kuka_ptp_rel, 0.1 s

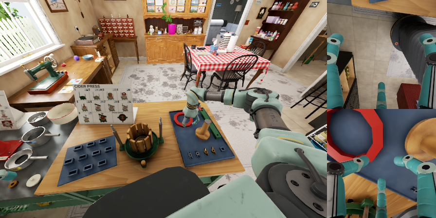R joints 77 56 -96 90 -123 87 16, 500 -368 80, -1 -1 -100, -99 11 1, 54, tips 0 -35 146, 30 18 146, -31 18 147. L joints 102 80 -69 132 -125 148 -71, 294 381 364, 0 0 -100, 36 -93 0, 142, tips 0 82 147, 71 -41 147, -71 -41 147. Torso joints 430. Base. Head -22 43. Camera 105 -21 674, 67 -27 -69, -37 -93 1

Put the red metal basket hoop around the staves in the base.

R: PTP_REL {A1 -0.40, A2 -0.21, A3 0.24, A4 -0.75, A5 0.34, A6 -0.33, A7 0.14}
